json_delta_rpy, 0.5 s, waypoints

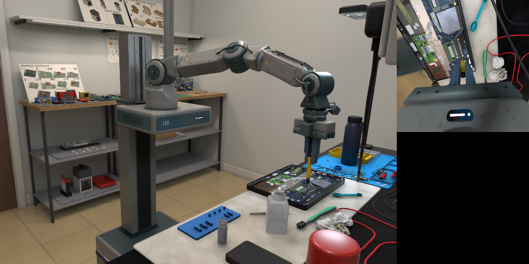R 772 13 130, 3 0 -100, 98 -18 3, 10. Base. Camera 1150 -848 409, -69 69 -23, 70 71 2

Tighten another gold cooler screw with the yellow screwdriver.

{"arm": {"position": {"x": 3.5, "y": -2.3, "z": -1.1}, "rotation": {"roll": 0.8, "pitch": 0.8, "yaw": -51.0}, "grip": 0.00}}
